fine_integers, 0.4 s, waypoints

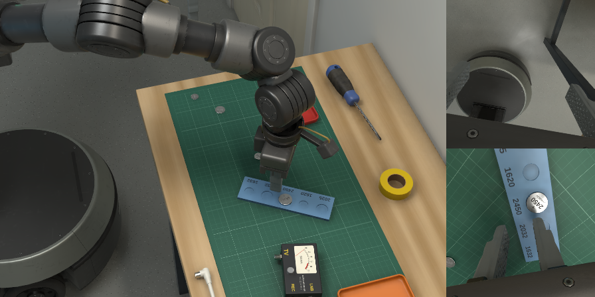R 571 -587 37, 0 0 -100, -54 -84 0, 29. L 521 -83 65, 0 0 -100, 0 -100 0, 110. Camera 286 -1301 1054, 16 61 -77, 96 -26 -1
57125,-58672,3734,-30140,8779,-24,2862,52113,-8336,6472,-31398,-16,25,11000

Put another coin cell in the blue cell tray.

55933,-50811,3721,-30184,8776,53,2862,52102,-8263,6515,-31406,-15,12,11000
